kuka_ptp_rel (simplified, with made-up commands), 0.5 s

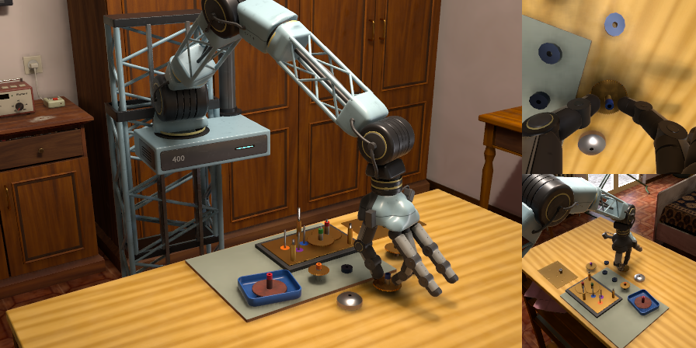R joints 4 50 20 77 -18 52 0, 873 127 42, 6 3 -100, 94 34 7, 22, tips 0 -24 176, 30 125 157, 0 22 178, -30 122 159. Torso joints 469. Camera 1799 -636 699, -83 43 -35, 46 89 -1

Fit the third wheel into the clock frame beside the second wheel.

PTP_REL {A1 0.27, A2 0.13, A3 0.45, A4 -0.14, A5 -0.30, A6 0.23, A7 -1.59}
GRIP(8.3)
SET_thumb({thumb_x 0.0, thumb_y 7.2, thumb_z 0.0})
SET_middle({middle_x 0.0, middle_y -7.8, middle_z 0.0})
